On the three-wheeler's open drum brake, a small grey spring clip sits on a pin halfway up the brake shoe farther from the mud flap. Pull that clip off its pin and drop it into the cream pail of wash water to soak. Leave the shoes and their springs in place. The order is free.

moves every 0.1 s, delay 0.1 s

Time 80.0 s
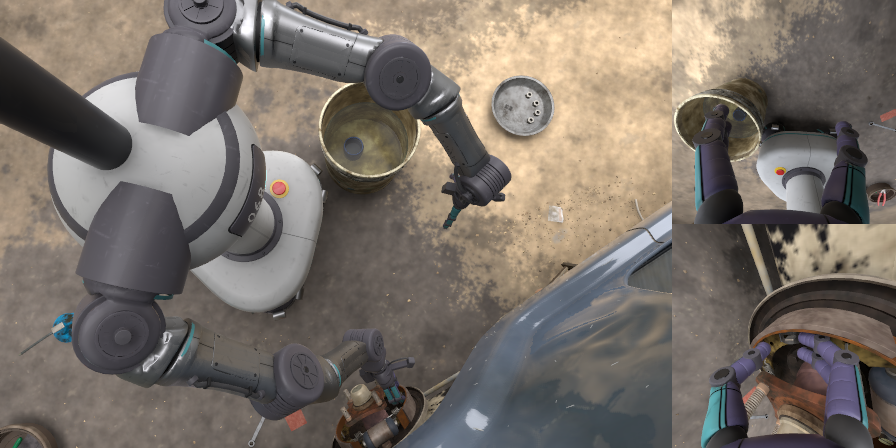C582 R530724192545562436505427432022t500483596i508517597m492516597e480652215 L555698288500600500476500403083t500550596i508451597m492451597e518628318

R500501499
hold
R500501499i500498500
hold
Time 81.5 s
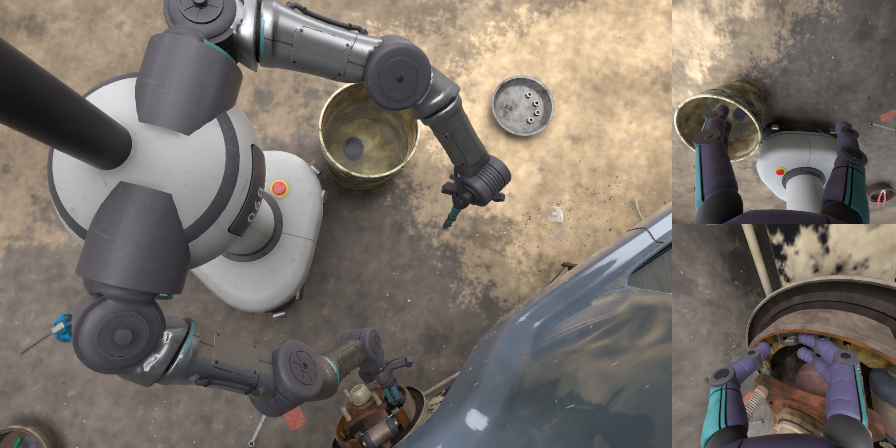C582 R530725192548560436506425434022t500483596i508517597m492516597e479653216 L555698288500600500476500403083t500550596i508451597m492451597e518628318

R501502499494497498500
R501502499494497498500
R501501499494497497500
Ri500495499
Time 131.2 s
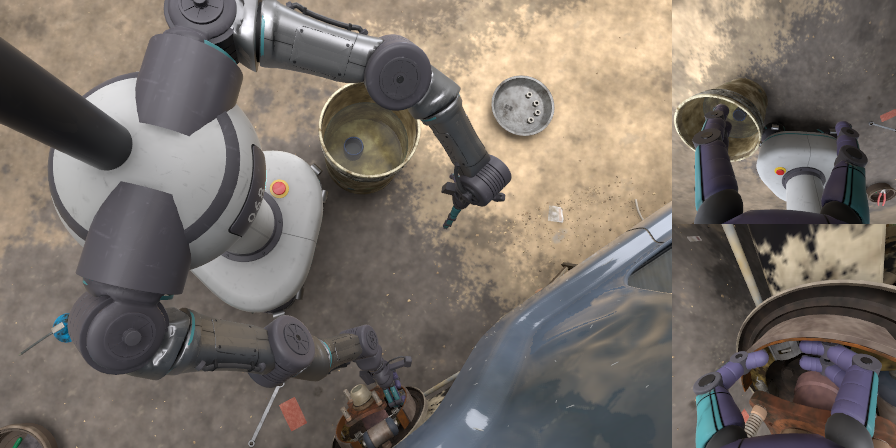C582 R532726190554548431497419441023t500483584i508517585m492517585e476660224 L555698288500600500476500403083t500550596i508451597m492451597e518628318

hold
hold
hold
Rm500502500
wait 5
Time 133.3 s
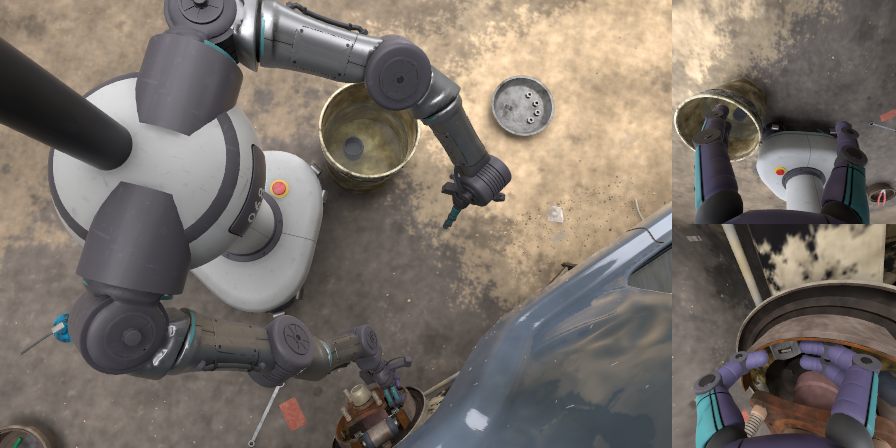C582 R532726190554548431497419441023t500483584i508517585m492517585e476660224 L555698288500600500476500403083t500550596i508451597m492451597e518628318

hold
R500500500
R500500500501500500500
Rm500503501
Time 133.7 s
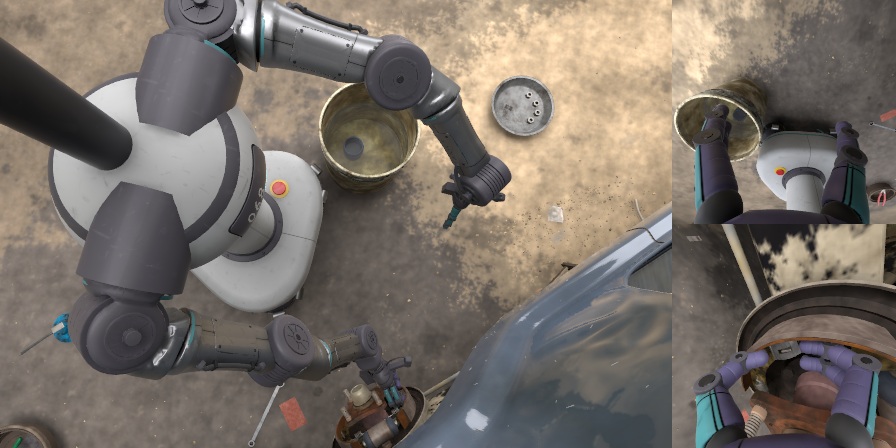C582 R532726190554548431497419441023t500483584i508517585m492517584e476660224 L555698288500600500476500403083t500550596i508451597m492451597e518628318

hold
hold
hold
R500500500
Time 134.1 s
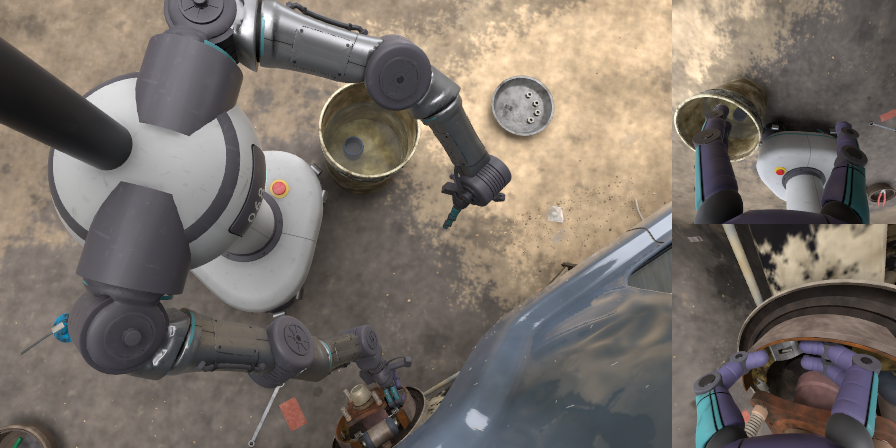C582 R532726190554548431496420441023t500483584i508517585m492517585e476660223 L555698288500600500476500403083t500550596i508451597m492451597e518628318

hold
hold
hold
Rm500501501
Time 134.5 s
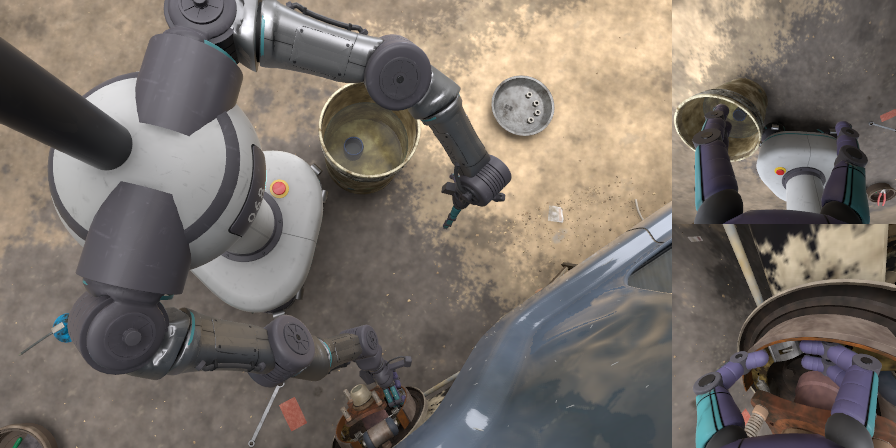C582 R532726190554548431497420441023t500483584i508517585m492518585e476660224 L555698288500600500476500403083t500550596i508451597m492451597e518628318

Rm500501501
Rt500503500i500497500m500498500
Rt500501499i500499499m500499499
Rt500503498i500497498m500497498
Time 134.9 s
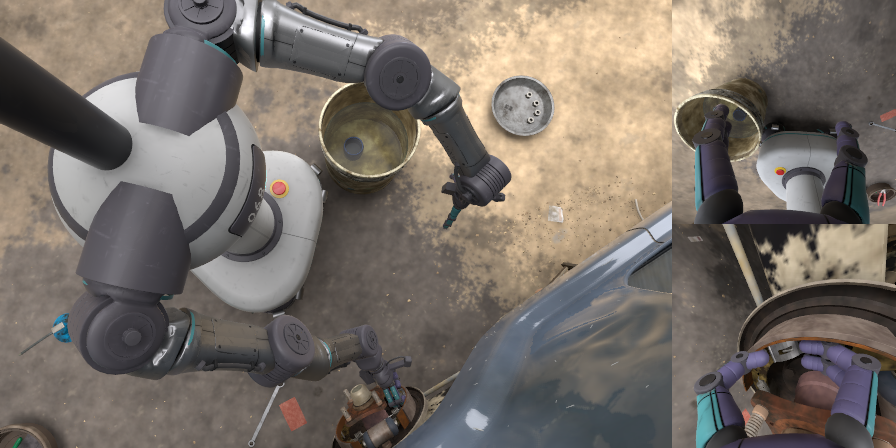C582 R532726190554548431496419441022t500484584i508516585m492517585e476660224 L555698288500600500476500403083t500550596i508451597m492451597e518628318

Ri500498499
Rt500502499
hold
Rt500501500i500497499m500499500
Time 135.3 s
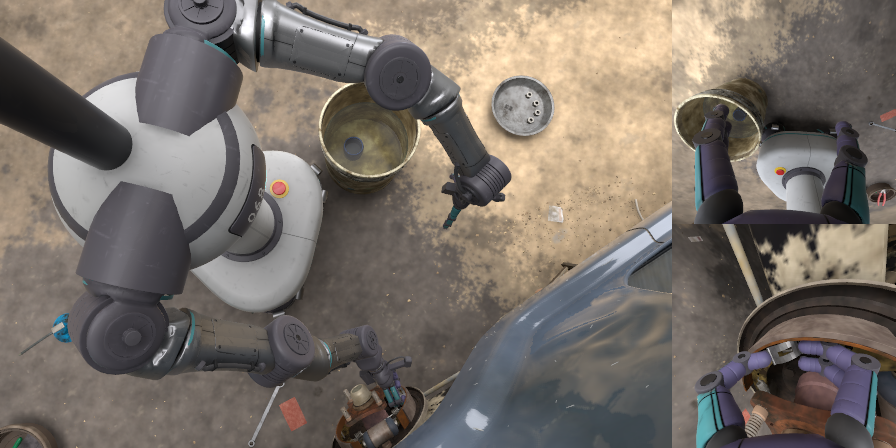C582 R532726190554548431497420441019t500485583i508516585m492515584e476660224 L555698288500600500476500403083t500550596i508451597m492451597e518628318

hold
Rt500502500m500499500
Ri500496499m500499500
hold
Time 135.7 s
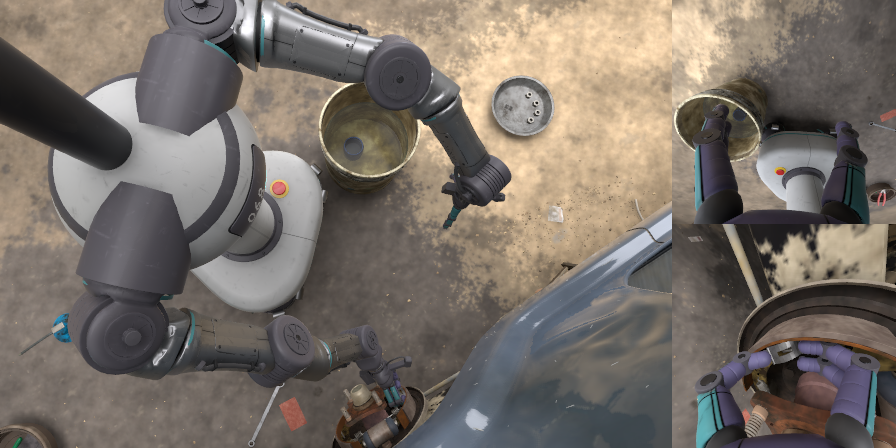C582 R532726190554548431497420441019t500485583i508516585m492514584e476660224 L555698288500600500476500403083t500550596i508451597m492451597e518628318

Rm500499500
Rt500502499
hold
R499499501i500495498
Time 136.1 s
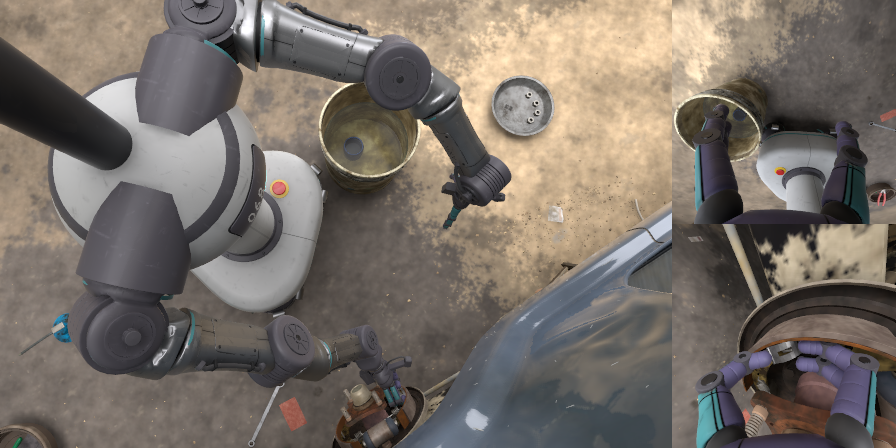C582 R532726190554548431497420441018t500485583i508516585m492513584e476660224 L555698288500600500476500403083t500550596i508451597m492451597e518628318

R498498502
R498499502
R499499502
R499499503
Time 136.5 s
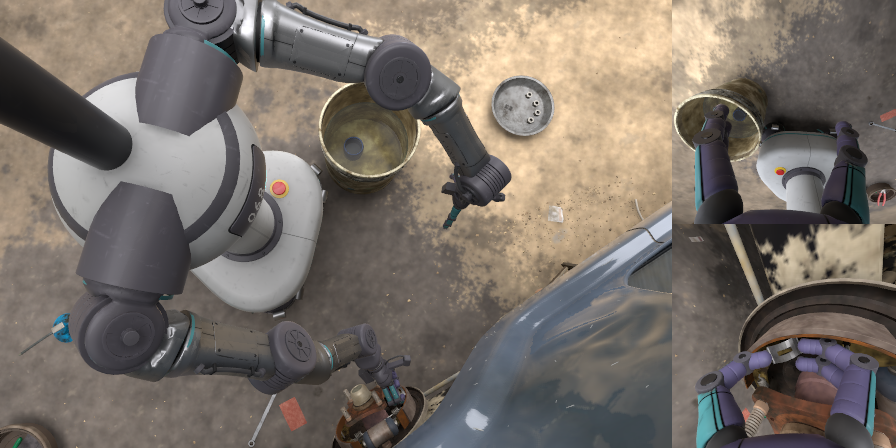C582 R532725191554548431497420441018t500485583i508516585m492513584e477659222 L555698288500600500476500403083t500550596i508451597m492451597e518628318

R498499503
R498499503
R498499503
R498499504
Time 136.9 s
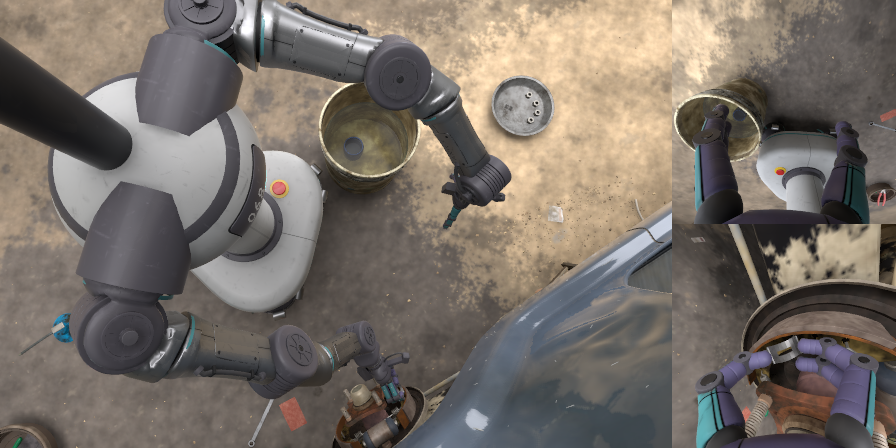C582 R531725192554548431497420441018t500485583i508515585m492513584e477658220 L555698288500600500476500403083t500550596i508451597m492451597e518628318

R498499504
R498499505
R498499505
R498499505
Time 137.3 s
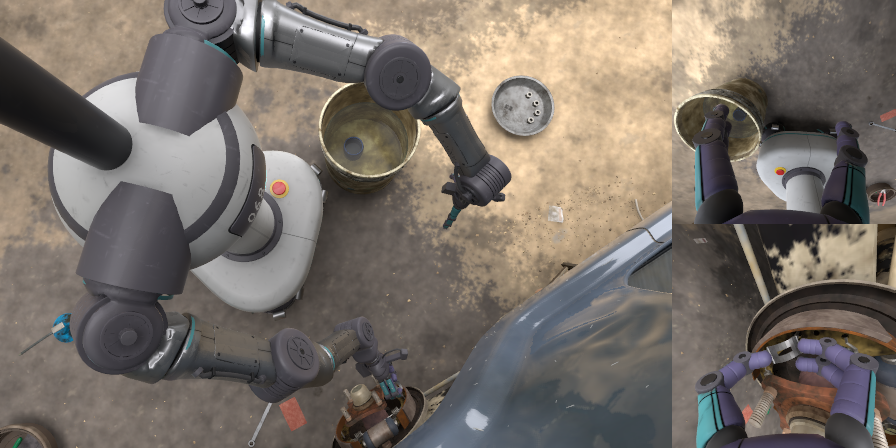C582 R530725194554548431497420441018t500485583i508515585m492513584e478657219 L555698288500600500476500403083t500550596i508451597m492451597e518628318

R498498505
R498498504
R498499503
R498499503
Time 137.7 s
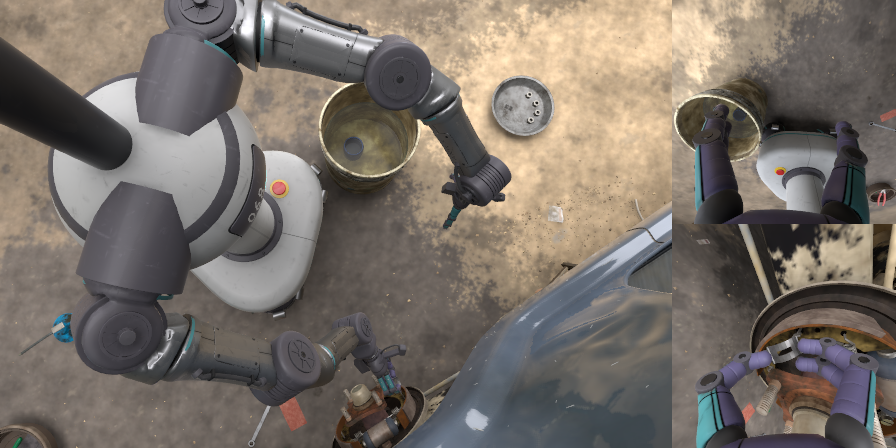C582 R529724196554548431497420441018t500485583i508515585m492513584e479656218 L555698288500600500476500403083t500550596i508451597m492451597e518628318

hold
hold
R499500501
R498500503
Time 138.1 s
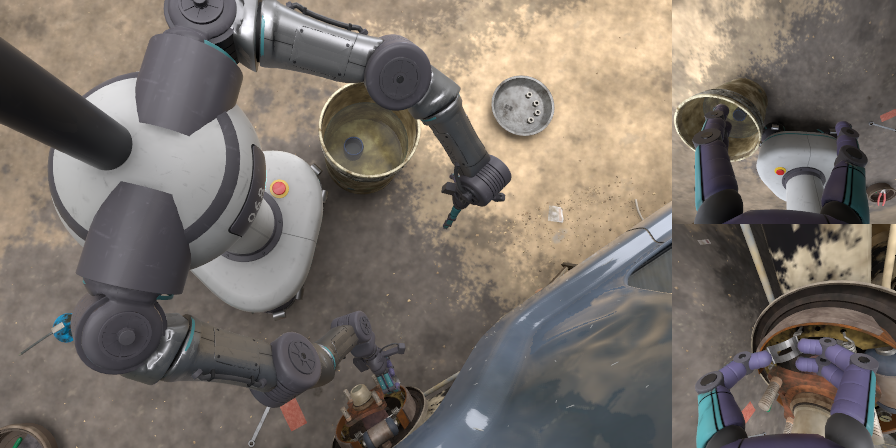C582 R529724197554548431497420441018t500485583i508515585m492513584e479655218 L555698288500600500476500403083t500550596i508451597m492451597e518628318

R497499505
R496498507
R494497510
R493497514
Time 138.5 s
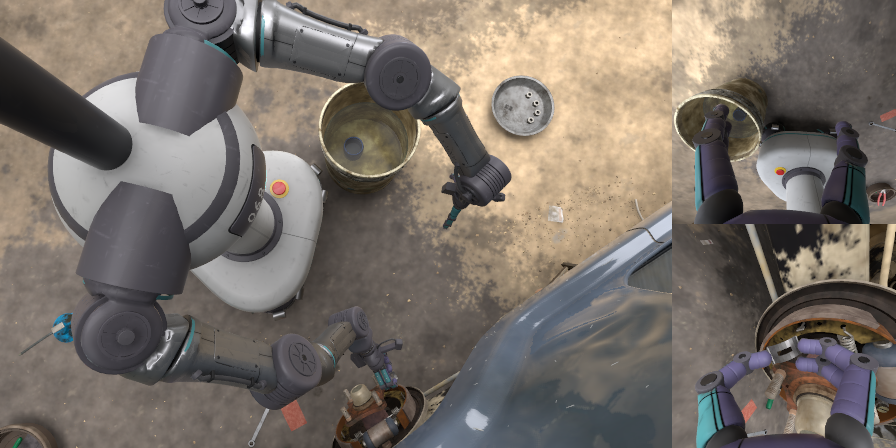C582 R527724199554548431497420441018t500485583i508515585m492513584e479655217 L555698288500600500476500403083t500550596i508451597m492451597e518628318

R494496517500499500500
R495496519500498500500
R496496519500495500500
R497495519500493500500
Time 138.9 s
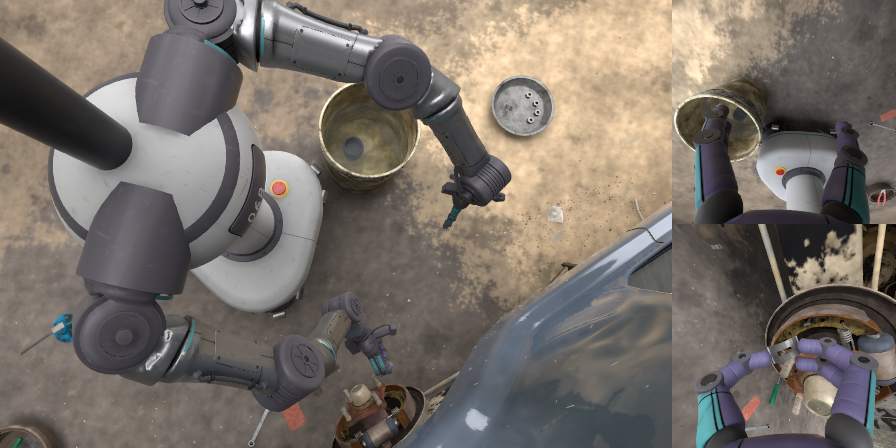C582 R525722207556548433498420441018t500485583i508515585m492513584e480653217 L555698288500600500476500403083t500550596i508451597m492451597e518628318

R498495518500492501500e501498498
R499496519500491501500e501498499
R500496519500492500500e502498501
R500495519500492500500
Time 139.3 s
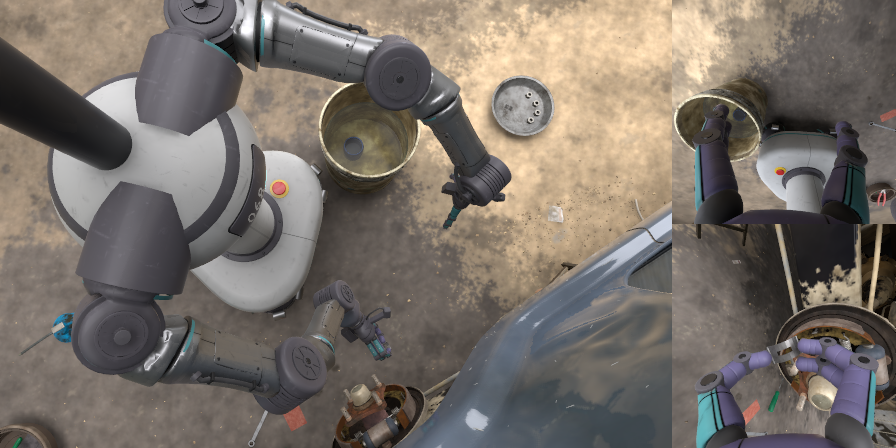C582 R525720215564549440506420441018t500485583i508515585m492513584e481652217 L555698288500600500476500403083t500550596i508451597m492451597e518628318

R500495519500492501500
R500496519500492501500
R500497519500492501500
R500496519500492501500
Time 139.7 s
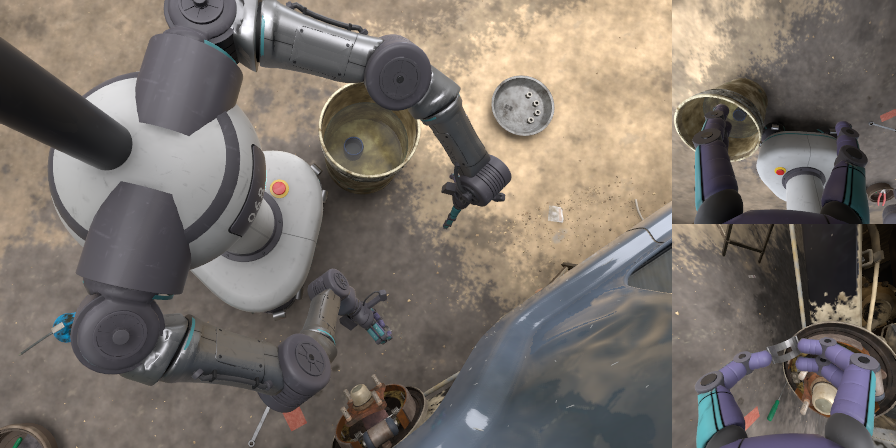C582 R525719224570550449514420442018t500485583i508515585m492513584e482651218 L555698288500600500476500403083t500550596i508451597m492451597e518628318

R501496519500492500500
R501497518500492500500
R501497518500492501500
R501497519500491501500
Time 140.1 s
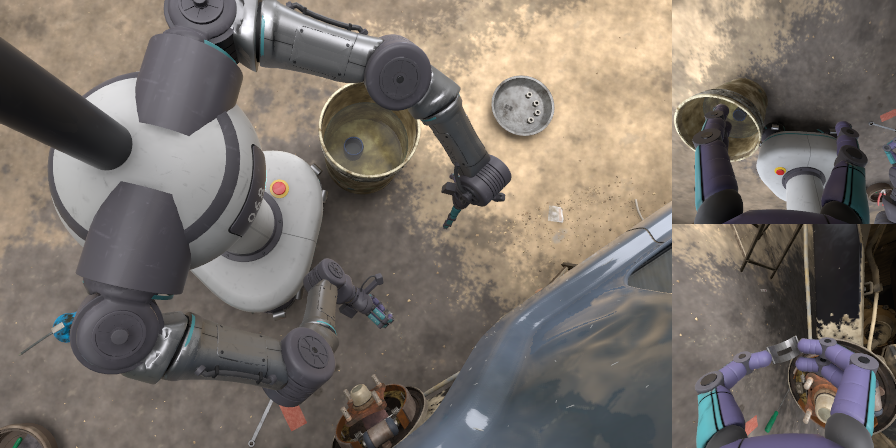C582 R525717232575550458522420444018t500485583i508515585m492513584e484650220 L555698288500600500476500403083t500550596i508451597m492451597e518628318

R501497518500491501500
R501497518500492501500
R501498518500492501500
R501498518501492502500
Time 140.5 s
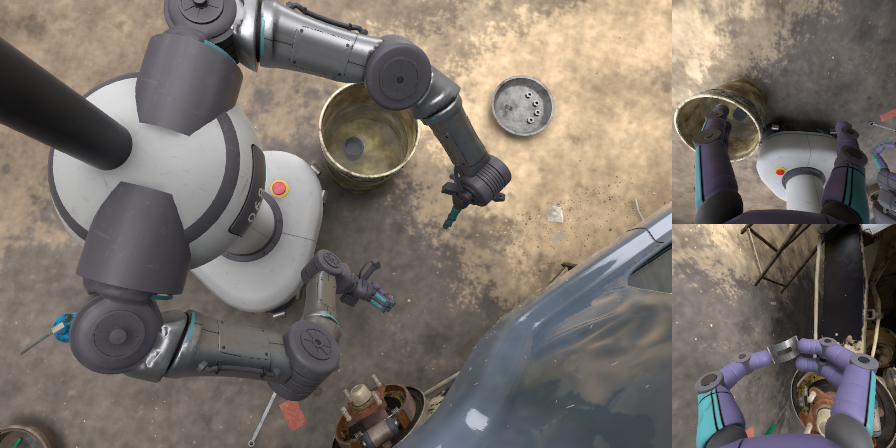C582 R526716241579551467530420448018t500485583i508515585m492513584e486649222 L555698288500600500476500403083t500550596i508451597m492451597e518628318

R501498518501492502500
R501498517500492501500
R501498517500491501500
R501498517501491501500
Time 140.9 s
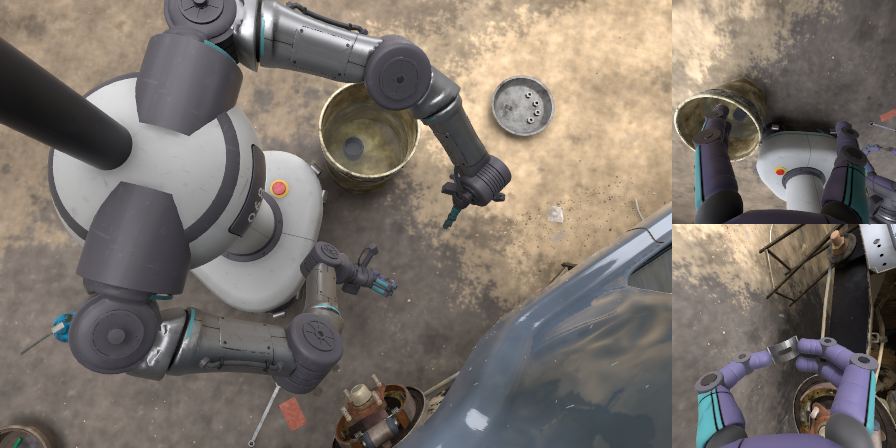C582 R526715249582554478539421452018t500485583i508515585m492513584e487648225 L555698288500600500476500403083t500550596i508451597m492451597e518628318

R501498517501492501500
R501498518501492502500
R502498517501492502500
R502498517501491501500
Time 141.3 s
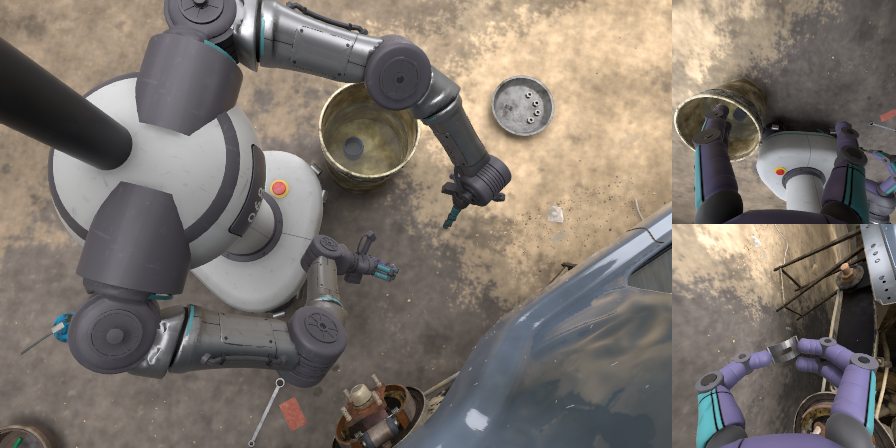C582 R527715256582555488545423455018t500485583i508515585m492513584e488646228 L555698288500600500476500403083t500550596i508451597m492451597e518628318

R501498517500491501500e501500504
R501499516500492501500
R501499517501492501500
R501498517501491502500
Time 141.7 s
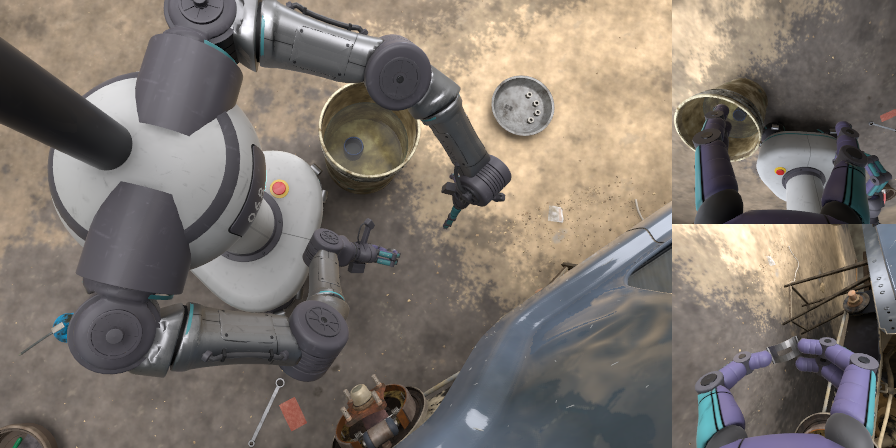C582 R528714263582557499552424461018t500485583i508515585m492513584e489646230 L555698288500600500476500403083t500550596i508451597m492451597e518628318

R501498516501491502500
R500499516501492501500
R500499517501492501500
R501499517501491501500
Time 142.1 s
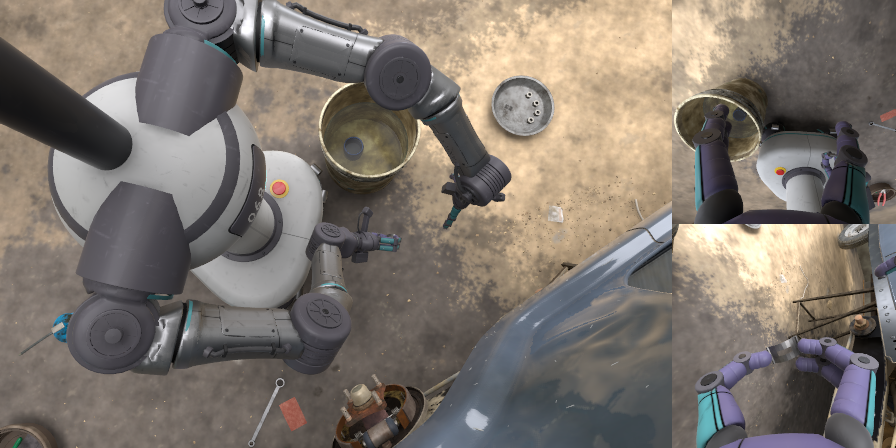C582 R528714272580559512559426468018t500485583i508515585m492513584e490645232 L555698288500600500476500403083t500550596i508451597m492451597e518628318

R501499516502491501500
R500499516502492502500
R500498516501492502500
R500498517501491501500
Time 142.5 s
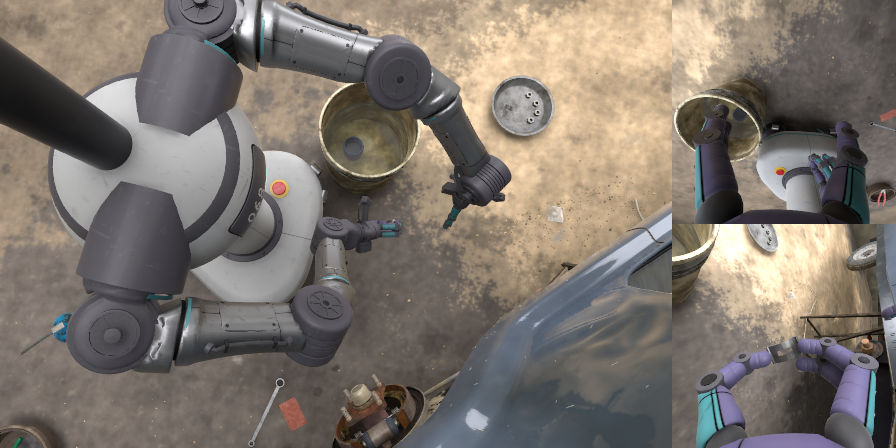C582 R528713279576560523565428474018t500485583i508515585m492513584e491644235 L555698288500600500476500403083t500550596i508451597m492451597e518628318

R500499517501491501500
R500499516501492501500
R499499516502492501500
R499499516502491501500
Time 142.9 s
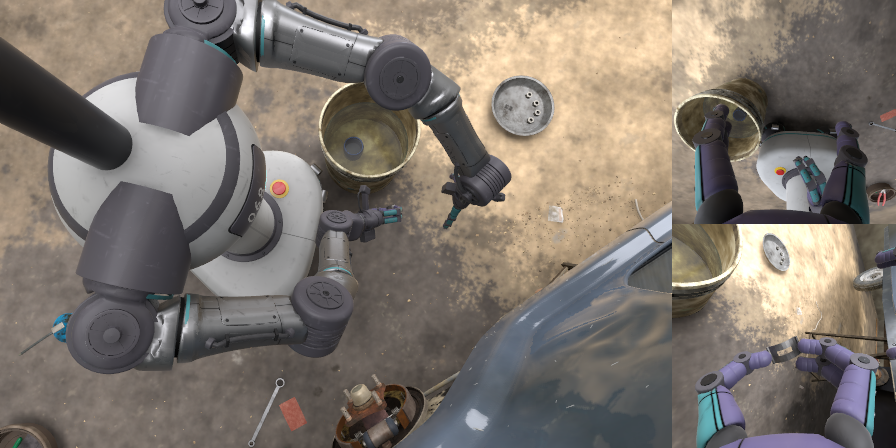C582 R528713287572561534568429482018t500485583i508515585m492513584e491643238 L555698288500600500476500403083t500550596i508451597m492451597e518628318

R499499516502491501500
R498499516501492501500
R498499517501492500500
R498498517502491500500
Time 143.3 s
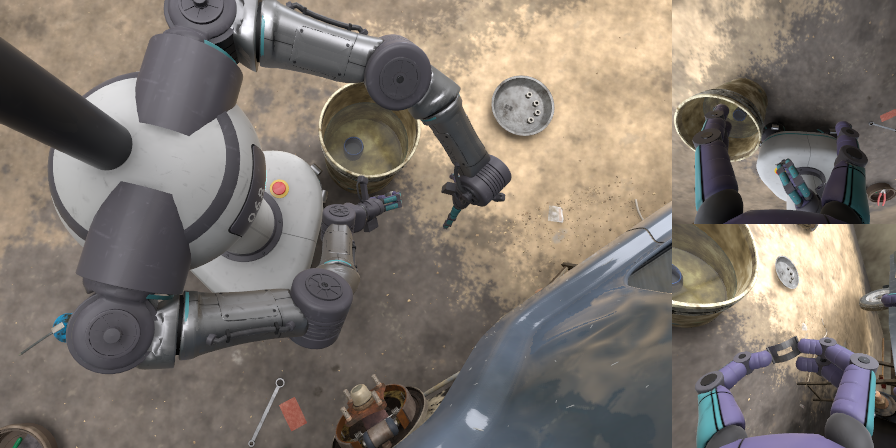C582 R528713294566561544571431490018t500485583i508515585m492513584e491643241 L555698288500600500476500403083t500550596i508451597m492451597e518628318

R498498516502491501500
R498498516502492501500
R497498516502492500500
R497498516502491500500
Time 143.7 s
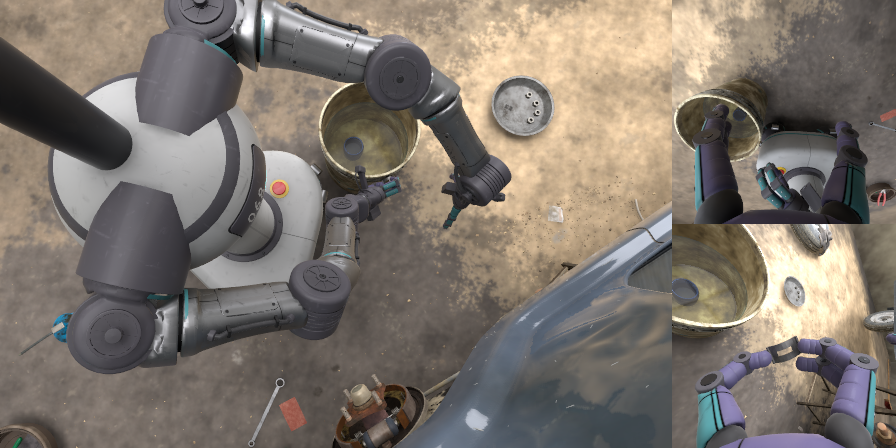C582 R527712301560560553573431496018t500485583i508515585m492513584e491644244 L555698288500600500476500403083t500550596i508451597m492451597e518628318

R496498517502491500500
R496498517502492500500
R496498516502492500500
R495498516502492499500
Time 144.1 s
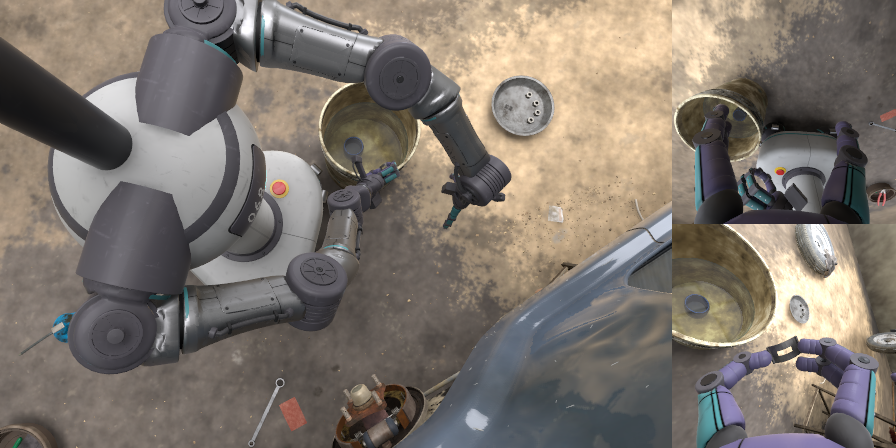C582 R525711309551558563572431504018t500485583i508515585m492513584e490645246 L555698288500600500476500403083t500550596i508451597m492451597e518628318

R494497516502492499500
R494497517502492499500
R494497517502492499500
R493497516502492499500
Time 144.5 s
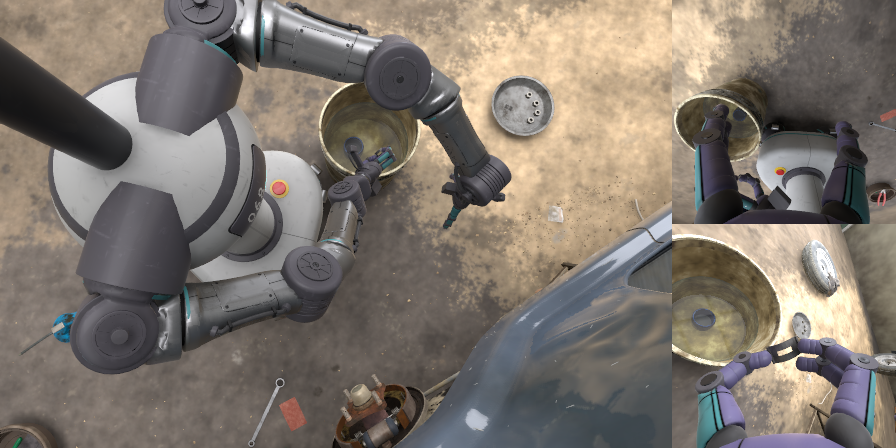C582 R523710316545556570571430510018t500485583i508515585m492513584e488648249 L555698288500600500476500403083t500550596i508451597m492451597e518628318

R492497516502492499500
R492496516502492498500
R492496516502492498500
R492496515502493498500
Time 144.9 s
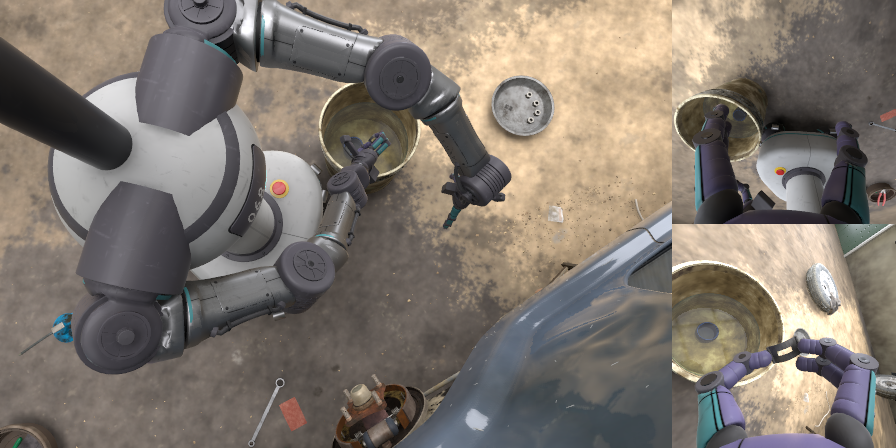C582 R519709324536552577567428518018t500485583i508515585m492513584e485652251 L555698288500600500476500403083t500550596i508451597m492451597e518628318

R492497513502494498500
R493497511501495499500
R495498507501496499500
R496498506501497499500
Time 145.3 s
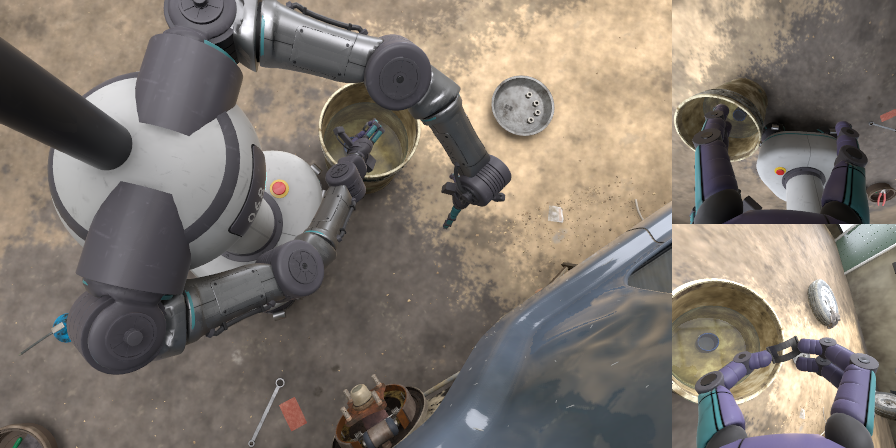C582 R516708329530550581564426521018t500485583i508515585m492513584e480656253 L555698288500600500476500403083t500550596i508451597m492451597e518628318

R497499503
R498499502500499499500
R500499501
hold
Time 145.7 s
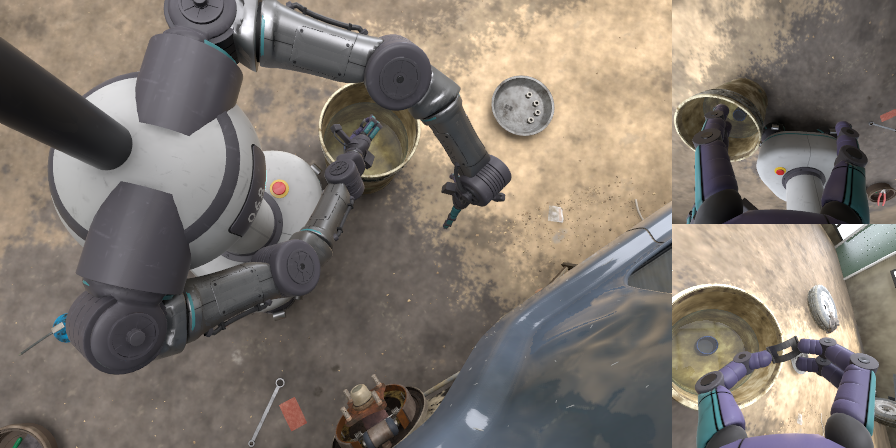C582 R515707331528549582562425523018t500485583i508515585m492513584e479658254 L555698288500600500476500403083t500550596i508451597m492451597e518628318

hold
hold
Rt500501500i500497498
Rt500501500i500499500
Rt500499500i500501500m500501500
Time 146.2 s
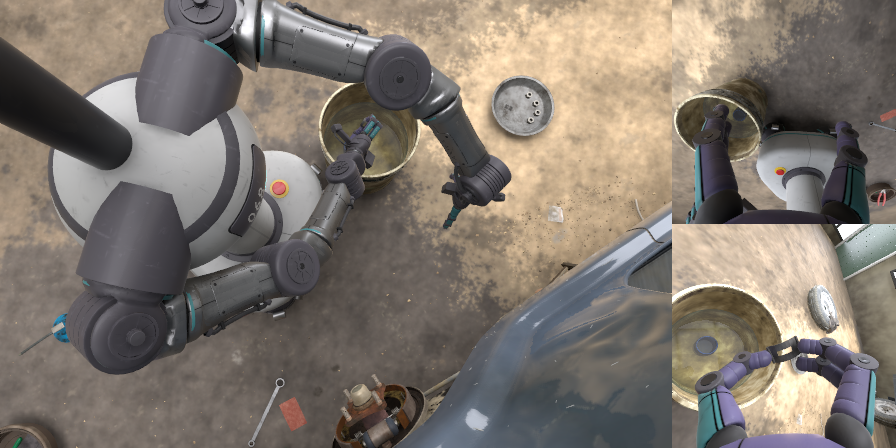C582 R515707331528549582562425523018t500485584i508515585m492513584e478658254 L555698288500600500476500403083t500550596i508451597m492451597e518628318

hold
Rt500498500i500502500m500502500
Rt500497500i500503500m500503500
Rt500494500i500506500m500507501
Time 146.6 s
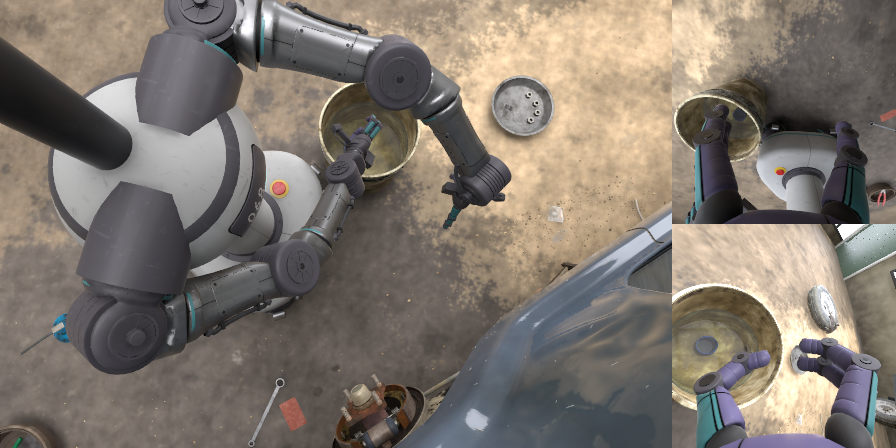C582 R515707331528549582562425523020t500484584i508516585m492514584e478658254 L555698288500600500476500403083t500550596i508451597m492451597e518628318

Rt500491501i500508500m500510501
Rt500489500i500509500m500511501
Rt500492500m500508501
hold
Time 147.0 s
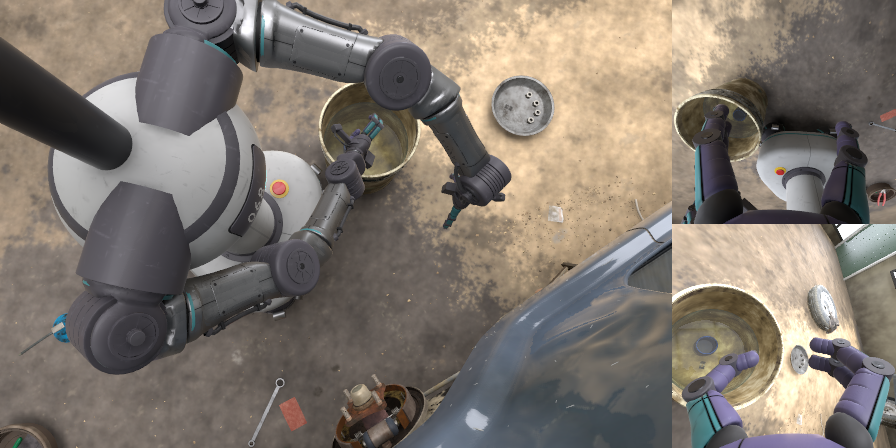C582 R515707331529549582562425523037t500475584i508524585m492523585e478658254 L555698288500600500476500403083t500550596i508451597m492451597e518628318

hold
hold
hold
hold
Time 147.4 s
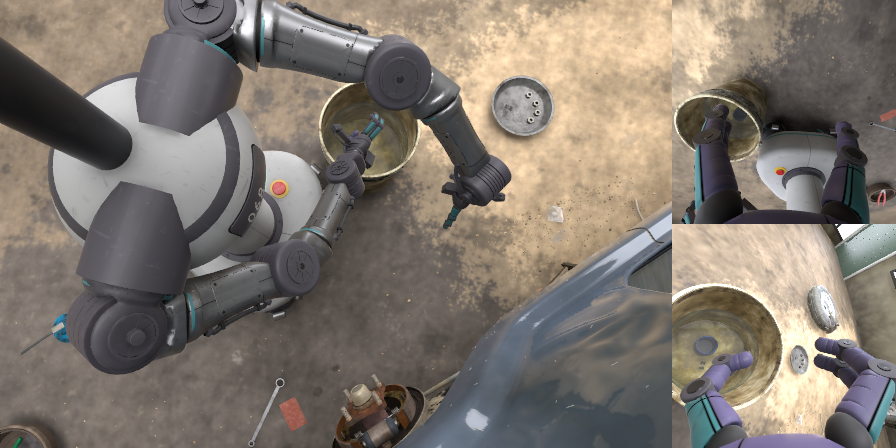C582 R515707331528549582562425523045t500471584i508528585m492527585e478658254 L555698288500600500476500403083t500550596i508451597m492451597e518628318

hold
hold
hold
hold
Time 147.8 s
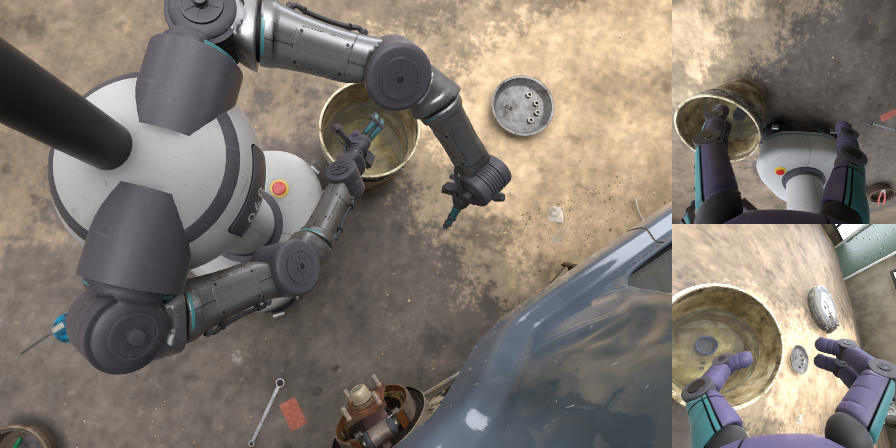C582 R515707331529549582562425523045t500471584i508528585m492528585e478658254 L555698288500600500476500403083t500550596i508451597m492451597e518628318

hold
hold
hold
R501498494t500498501i500502501m500502501
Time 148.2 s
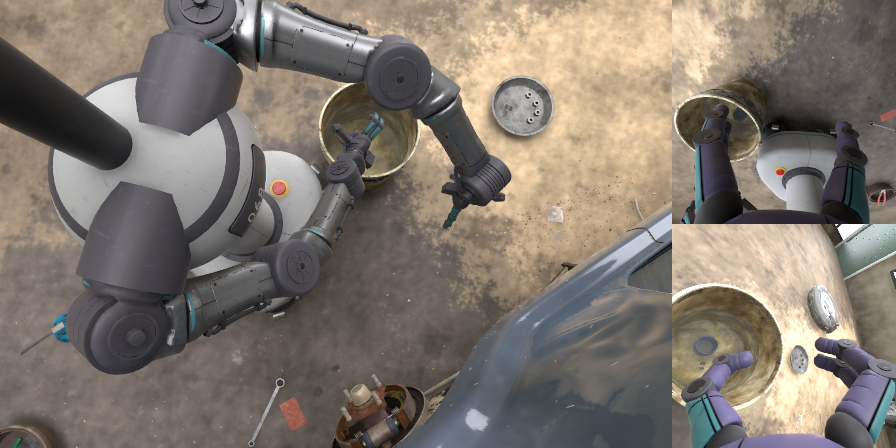C582 R515707331528549582562425523045t500471584i508528585m492528585e478658254 L555698288500600500476500403083t500550596i508451597m492451597e518628318

R503496487t500495505i500506504m500506504
R506494477t500492508i500507507m500508507
R508492468t500491509i500511509m500511509
R510490463t500489508i500510508m500510508
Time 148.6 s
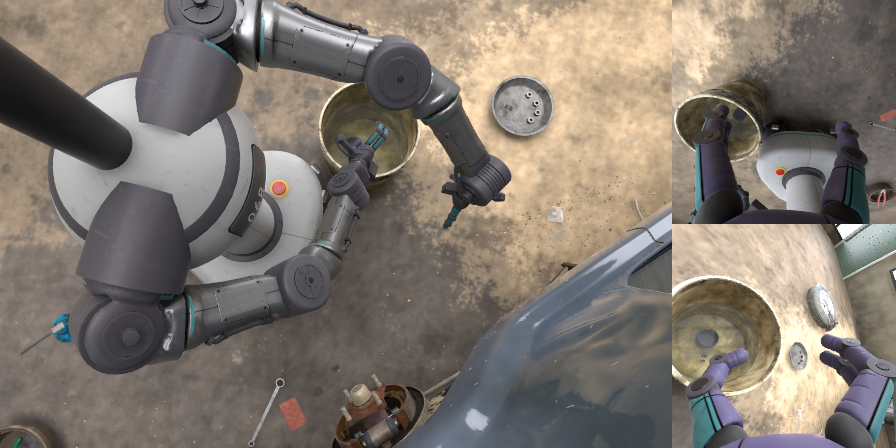C582 R517705323529549582562425523059t500464590i508534591m492535591e483655248 L555698288500600500476500403083t500550596i508451597m492451597e518628318

R510490461t500489505i500511505m500511505
R510490463t500491502i500509502m500509502
R509491467m500505500
R506494475i500502500
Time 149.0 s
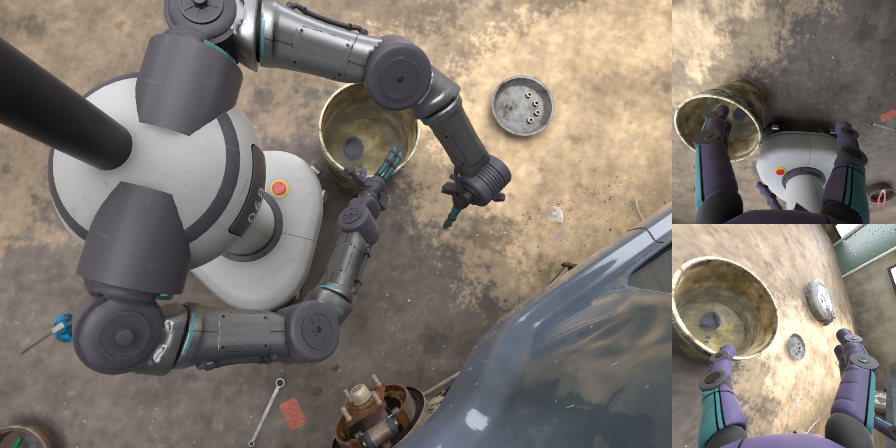C582 R521701308529549582562425523083t500452596i508547597m492548597e486652231 L555698288500600500476500403083t500550596i508451597m492451597e518628318

R504496484t500499500
R502498492
hold
hold
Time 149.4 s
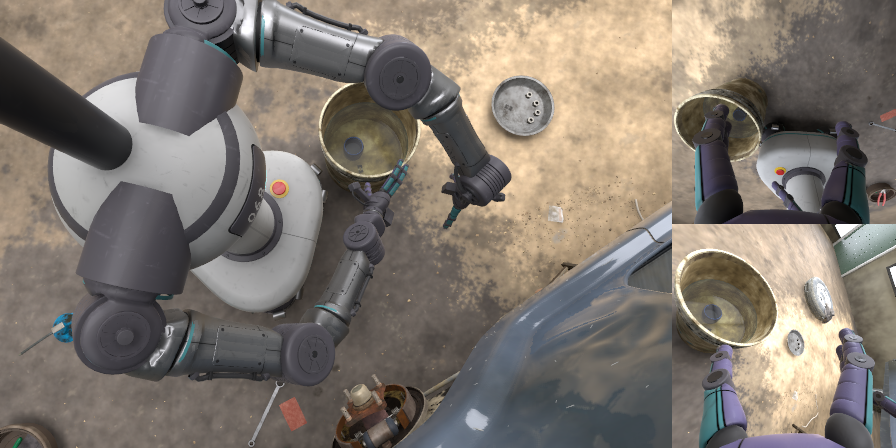C582 R523699301529549582562425523083t500450596i508549597m492549597e484652224 L555698288500600500476500403083t500550596i508451597m492451597e518628318

hold
hold
hold
hold
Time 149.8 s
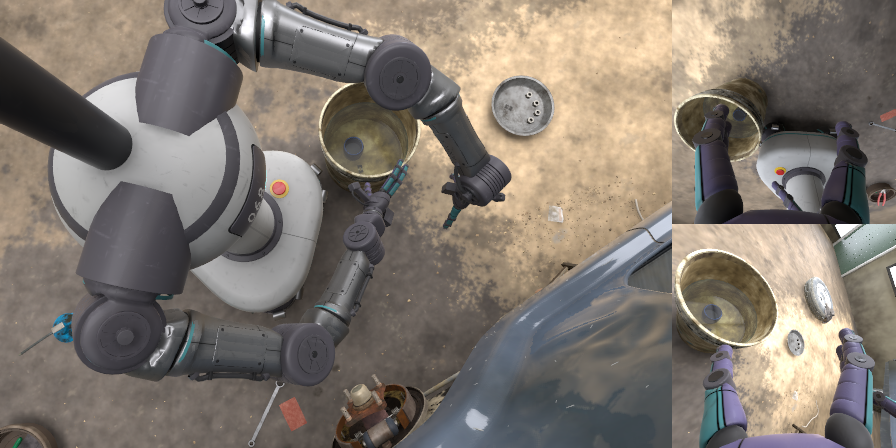C582 R523699301529549582562425523083t500450596i508549597m492549597e484652224 L555698288500600500476500403083t500550596i508451597m492451597e518628318

hold
hold
hold
hold
